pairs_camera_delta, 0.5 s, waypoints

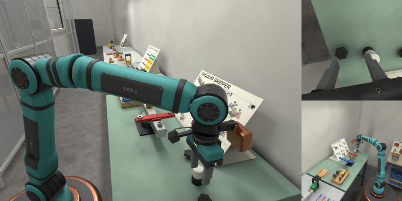R 145 212 519, 2 91 42, -27 -40 88, 55. Camera 513, -2 -91 -41

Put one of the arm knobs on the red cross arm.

position x=+16 y=+59 z=-6 rotation rx=-0.4 ry=+0.0 rz=-0.2
